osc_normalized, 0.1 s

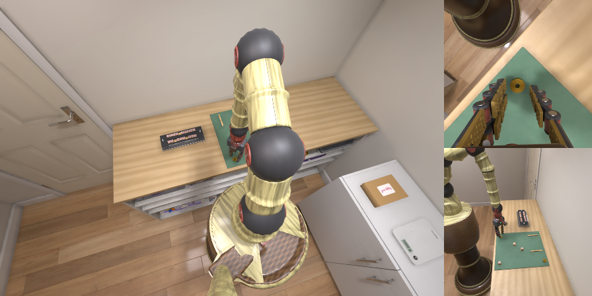R 353 -206 61, -1 0 -100, 91 40 -1, 37. Base. Camera 28 148 1016, 38 -30 -88, -62 -79 0

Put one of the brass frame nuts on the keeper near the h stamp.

[0.000, 0.000, -0.026, 0.000, 0.000, 0.000, 0.43, 0.000, 0.000, 0.000]
